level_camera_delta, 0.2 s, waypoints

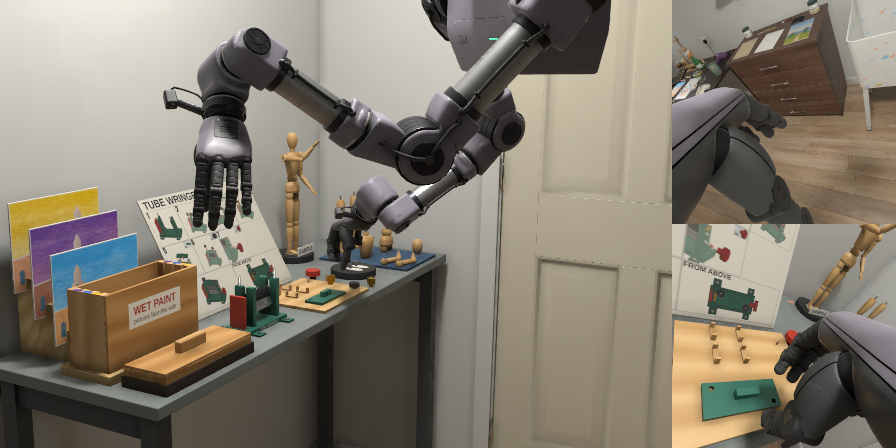R 9 491 2013, -15 98 10, -38 -15 91, 38, tips 15 20 124, 23 73 125, 5 74 125, -11 40 66, -27 38 59. L -186 228 1225, -12 99 -2, -16 0 99, 96, tips 15 12 123, 26 -105 124, 5 -106 125, -16 -106 122, -40 -102 103. Base. Camera 601, 0 20 98, 100 0 0

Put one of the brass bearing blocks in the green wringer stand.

R568524585488532510501t499500500i500500500m500500500r500500499l500500500 L500501500500500500500 B500500500
